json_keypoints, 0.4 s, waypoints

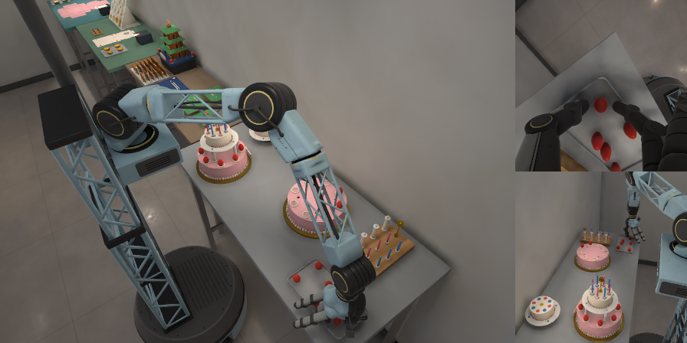R 372 -717 35, -3 3 -100, -82 57 4, 40, tips 0 -33 176, 30 125 157, 0 30 178, -30 122 159. Camera 21 -992 1075, 32 65 -69, 86 -50 -8
{"arm": {"points": [375.7, -720.5, 154.7, 396.4, -734.6, 33.6, 347.2, -700.2, 36.1], "thumb": [0.0, -33.0, 176.2], "index": [30.3, 124.6, 157.1], "middle": [0.0, 30.4, 178.5], "ring": [-30.3, 122.0, 159.4]}}

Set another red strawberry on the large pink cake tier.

{"arm": {"points": [375.7, -720.5, 154.7, 388.6, -729.2, 34.0, 354.9, -705.6, 35.7], "thumb": [0.0, -23.1, 176.1], "index": [30.3, 124.6, 157.2], "middle": [0.0, 20.2, 178.5], "ring": [-30.3, 124.2, 157.2]}}
